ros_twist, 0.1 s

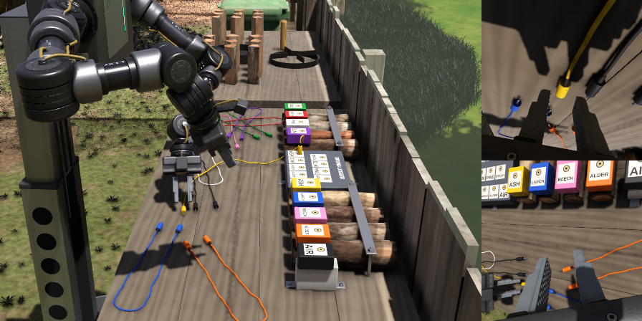R 477 -400 1144, 33 41 -85, 33 -89 -31, 27. L 320 -132 888, 9 -57 -82, 99 15 0, 27. Base. Camera 589 -1634 1701, -6 91 -42, 100 7 0

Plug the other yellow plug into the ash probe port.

right_twist: {linear: {x: 0.000, y: 0.000, z: 0.000}, angular: {x: 0.00, y: 0.00, z: 0.00}}
right_gripper: {position: 0.027}
left_twist: {linear: {x: 0.003, y: -0.012, z: -0.050}, angular: {x: -0.01, y: 0.03, z: 0.00}}
left_gripper: {position: 0.027}
cmd_vel: {linear: {x: 0.000, y: 0.000}, angular: {z: 0.00}}
